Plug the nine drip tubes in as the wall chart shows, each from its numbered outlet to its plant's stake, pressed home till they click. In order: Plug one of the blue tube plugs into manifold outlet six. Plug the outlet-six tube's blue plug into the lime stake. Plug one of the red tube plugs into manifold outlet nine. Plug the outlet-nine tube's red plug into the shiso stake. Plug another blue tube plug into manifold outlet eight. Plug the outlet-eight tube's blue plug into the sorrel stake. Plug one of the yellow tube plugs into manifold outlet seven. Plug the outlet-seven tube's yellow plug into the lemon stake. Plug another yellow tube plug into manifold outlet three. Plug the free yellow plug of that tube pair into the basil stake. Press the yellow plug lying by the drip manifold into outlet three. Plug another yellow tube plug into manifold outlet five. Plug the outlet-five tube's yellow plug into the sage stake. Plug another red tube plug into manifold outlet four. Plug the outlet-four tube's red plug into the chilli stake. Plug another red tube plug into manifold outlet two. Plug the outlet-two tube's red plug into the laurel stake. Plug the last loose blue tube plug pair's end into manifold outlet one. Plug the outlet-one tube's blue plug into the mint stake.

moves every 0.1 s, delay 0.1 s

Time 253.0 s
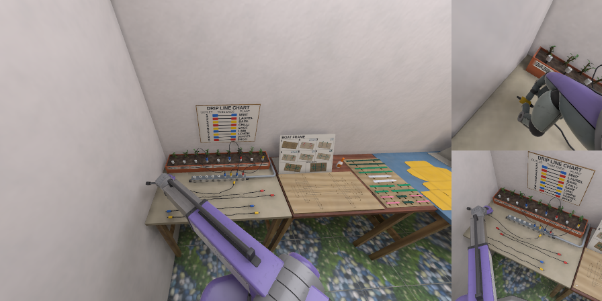C540 R399713404478598498492500600000t518536604i519558604m507532570r492529564l483531556e434658360

R495525499
R498518499t500506495i501494497
R500514499t500504497i501496499
R500508499l501500501
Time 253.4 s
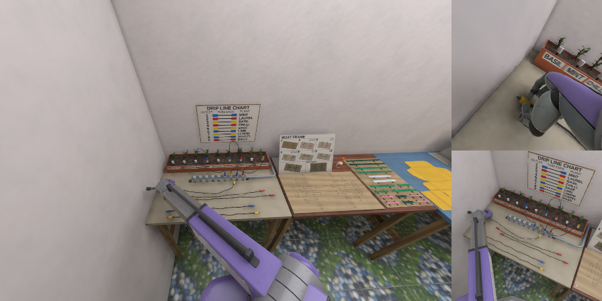C540 R397721404479598498492500600000t518536604i519558604m507532570r492529564l483531556e432665360

Rm500500501
Rt500504496i500496498
Rt500505496i500495498
R501500500t500506495i501494497
Rt500503498i501497499
Rt501500500i501500500r500500499l500500499
